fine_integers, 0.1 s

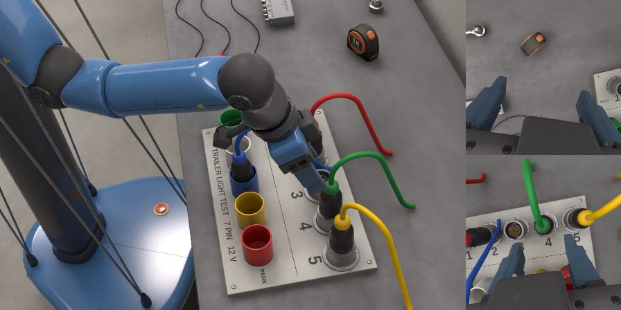R 616 -219 164, 34 15 -93, 40 -92 0, 54. L 571 233 239, 24 0 -97, 0 -100 0, 94. Base. Camera 737 -829 922, -25 61 -75, 96 26 -10
61641,-21945,16380,-29443,-6130,-5708,5400,57095,23265,23886,-31174,47,-3806,9400,0,0,0

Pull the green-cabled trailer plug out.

62594,-21586,14139,-29464,-6128,-5821,5400,57070,23274,23896,-31177,47,-3803,9400,22,7,2
